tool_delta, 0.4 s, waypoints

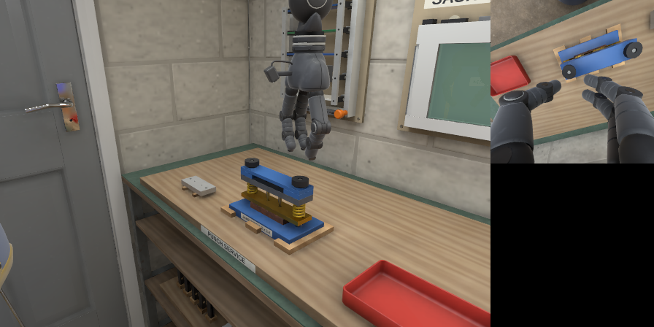R 115 187 632, 0 100 0, -27 0 96, 39, tips 0 -32 175, 15 30 177, -15 30 177. Camera 1170, -1 34 94, 100 2 0

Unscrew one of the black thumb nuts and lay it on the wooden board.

R511491555500500501505t500498502i500503501m500503501
